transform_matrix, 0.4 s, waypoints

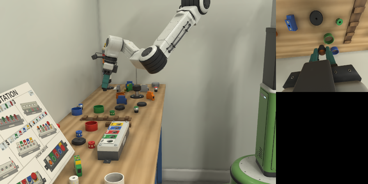R 794 -38 138, 25 2 -97, -9 100 0, 26. Base. Camera 435 1451 459, 12 -97 -23, -99 -12 -3
matrix: -0.964 -0.090 0.250 0.794 -0.088 0.996 0.020 -0.038 -0.250 -0.002 -0.968 0.138; gripper: 0.026
base: 0.000 0.000 0.000

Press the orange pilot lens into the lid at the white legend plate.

matrix: -0.843 -0.496 0.210 0.765 -0.480 0.868 0.125 0.076 -0.244 0.004 -0.970 0.138; gripper: 0.000
